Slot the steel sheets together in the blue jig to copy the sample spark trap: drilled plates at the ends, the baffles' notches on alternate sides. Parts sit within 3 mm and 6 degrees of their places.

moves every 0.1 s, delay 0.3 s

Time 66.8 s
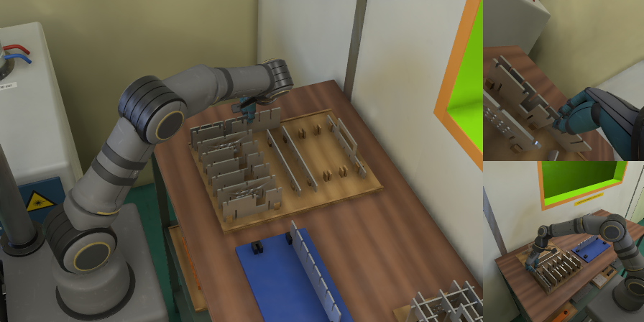C546 R508740512500600500467500595000t513533605i518546606m504546605e469667435

R505499501t501515495i499492497m500499498
R508499502t501513495m500497498
R512499503m500496498
R514499504t501511496
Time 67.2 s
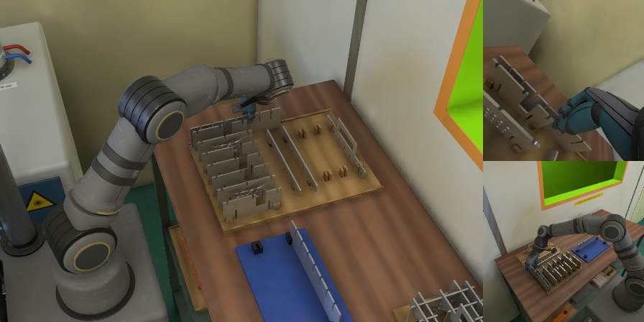C546 R508740512500600500467500594000t513534605i518545605m503546605e469667435

R516499504
R515499504
R512499503
R509499503
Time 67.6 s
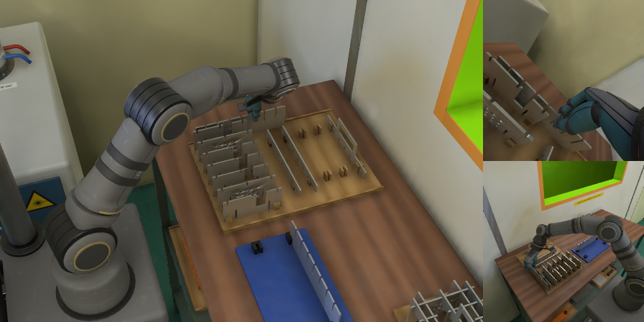C546 R512740513500600500467500595000t513534604i518545605m503546605e471670437

R506499502
hold
R502499500
hold
